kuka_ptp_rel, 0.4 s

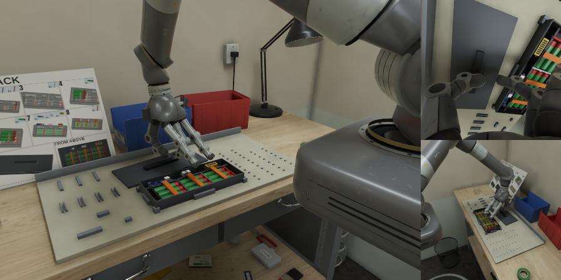R joints -39 55 -42 94 22 67 132, 600 95 51, -15 -3 -99, -97 -20 15, 19, tips 0 -23 158, 30 123 159, 0 20 160, -30 124 157. Torso joints 835. Base. Camera -79 515 436, 71 -59 -39, -64 -77 1

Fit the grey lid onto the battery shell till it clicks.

PTP_REL {A1 0.99, A2 4.33, A3 -1.30, A4 -6.21, A5 1.52, A6 5.29, A7 9.12}
GRIP(19.5)
